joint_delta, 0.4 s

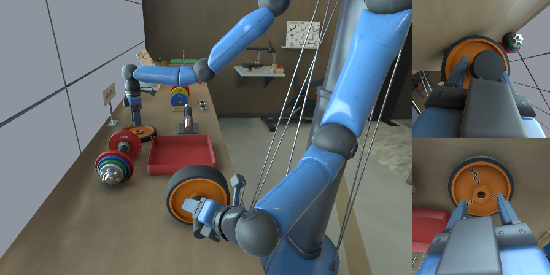R joints 29 38 55 0 -93 -29, 581 -490 78, 0 0 -100, 1 -100 0, 65. L joints 21 18 67 61 -98 34, 541 184 82, 14 -88 -46, 74 -22 64, 58. Torso joints 722. Base. Camera 727 637 524, -37 -82 -43, -91 40 2

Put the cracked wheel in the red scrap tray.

R501500423499581504500 L573464644515394559518 B500500500
